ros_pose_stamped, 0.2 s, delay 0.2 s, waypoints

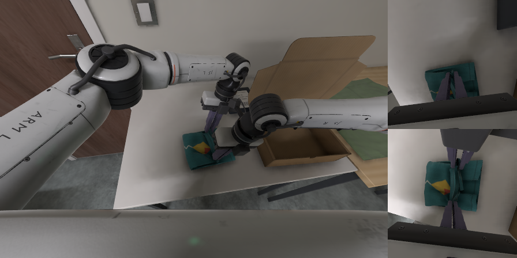R 340 -86 44, 6 25 -97, 15 -96 -24, 4. L 462 -65 46, -13 20 -97, 11 -97 -21, 12. Base. Head 0 54. Camera 143 0 492, 58 0 -81, 0 -100 0
right_pose: {position: {x: 0.3405, y: -0.0861, z: 0.0442}, orientation: {x: -0.989, y: -0.069, z: -0.037, w: 0.124}}
right_gripper: {position: 0.0040}
left_pose: {position: {x: 0.4618, y: -0.0650, z: 0.0455}, orientation: {x: -0.991, y: -0.062, z: 0.058, w: 0.102}}
left_gripper: {position: 0.0125}
base: {forward: 0.0000, left: 0.0000, turn_left: 0.000}
head: {pan: 0.001, tilt: 0.950}

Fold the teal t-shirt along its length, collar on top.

right_pose: {position: {x: 0.3402, y: -0.0859, z: 0.0439}, orientation: {x: -0.990, y: -0.070, z: -0.034, w: 0.119}}
right_gripper: {position: 0.0200}
left_pose: {position: {x: 0.4619, y: -0.0659, z: 0.0459}, orientation: {x: -0.991, y: -0.061, z: 0.059, w: 0.099}}
left_gripper: {position: 0.0203}
base: {forward: 0.0000, left: 0.0000, turn_left: -0.001}
head: {pan: -0.001, tilt: 0.947}
